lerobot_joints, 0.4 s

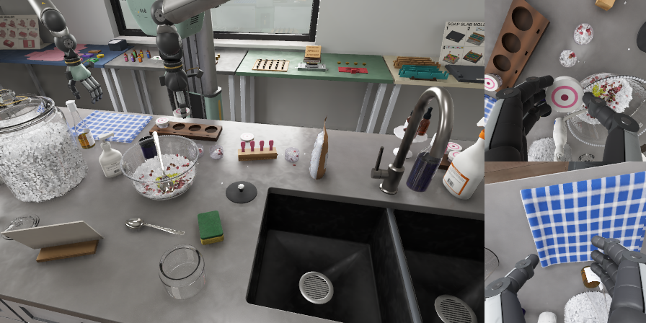R joints 100 52 -118 127 -69 -8 59, 398 -242 1057, 0 0 -100, -22 98 0, 78, tips 0 -50 145, 23 46 147, 0 46 147, -23 47 147. L joints 116 59 -126 129 -72 1 24, 402 298 1116, 0 1 -100, 67 74 1, 53, tips 0 35 144, 23 -26 146, 0 -36 146, -23 -28 147. Torso joints 930. Base. Camera 1113 936 1597, -69 -38 -62, -47 88 -3
{"right_j1.pos": 99.5, "right_j2.pos": 51.7, "right_j3.pos": -118.5, "right_j4.pos": 126.9, "right_j5.pos": -69.3, "right_j6.pos": -7.8, "right_j7.pos": 59.5, "right_grip.pos": 62, "right_thumb_x.pos": 0.0, "right_thumb_y.pos": -49.5, "right_thumb_z.pos": 144.7, "right_index_x.pos": 23.0, "right_index_y.pos": 46.3, "right_index_z.pos": 146.9, "right_middle_x.pos": 0.0, "right_middle_y.pos": 46.4, "right_middle_z.pos": 146.6, "right_ring_x.pos": -23.0, "right_ring_y.pos": 46.5, "right_ring_z.pos": 146.9, "left_j1.pos": 116.3, "left_j2.pos": 59.2, "left_j3.pos": -126.5, "left_j4.pos": 129.2, "left_j5.pos": -72.0, "left_j6.pos": 1.3, "left_j7.pos": 24.0, "left_grip.pos": 42, "left_thumb_x.pos": 0.0, "left_thumb_y.pos": 34.7, "left_thumb_z.pos": 144.5, "left_index_x.pos": 23.0, "left_index_y.pos": -25.7, "left_index_z.pos": 146.3, "left_middle_x.pos": 0.0, "left_middle_y.pos": -36.0, "left_middle_z.pos": 146.5, "left_ring_x.pos": -23.0, "left_ring_y.pos": -28.2, "left_ring_z.pos": 146.6, "t1.pos": 930.4, "forward.pos": 0.0, "left.pos": 0.0, "turn_left.pos": 0.0}

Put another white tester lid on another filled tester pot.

{"right_j1.pos": 99.4, "right_j2.pos": 51.5, "right_j3.pos": -118.5, "right_j4.pos": 126.7, "right_j5.pos": -69.3, "right_j6.pos": -7.8, "right_j7.pos": 59.4, "right_grip.pos": 62, "right_thumb_x.pos": 0.0, "right_thumb_y.pos": -49.1, "right_thumb_z.pos": 144.7, "right_index_x.pos": 23.0, "right_index_y.pos": 46.0, "right_index_z.pos": 146.8, "right_middle_x.pos": 0.0, "right_middle_y.pos": 46.8, "right_middle_z.pos": 146.6, "right_ring_x.pos": -23.0, "right_ring_y.pos": 46.2, "right_ring_z.pos": 146.7, "left_j1.pos": 110.9, "left_j2.pos": 72.1, "left_j3.pos": -129.5, "left_j4.pos": 126.6, "left_j5.pos": -71.0, "left_j6.pos": -6.8, "left_j7.pos": -2.8, "left_grip.pos": 30, "left_thumb_x.pos": 0.0, "left_thumb_y.pos": 3.2, "left_thumb_z.pos": 133.7, "left_index_x.pos": 23.0, "left_index_y.pos": -8.2, "left_index_z.pos": 141.4, "left_middle_x.pos": 0.0, "left_middle_y.pos": -16.3, "left_middle_z.pos": 142.5, "left_ring_x.pos": -23.0, "left_ring_y.pos": -8.4, "left_ring_z.pos": 140.6, "t1.pos": 931.0, "forward.pos": -0.1, "left.pos": -0.1, "turn_left.pos": 0.0}
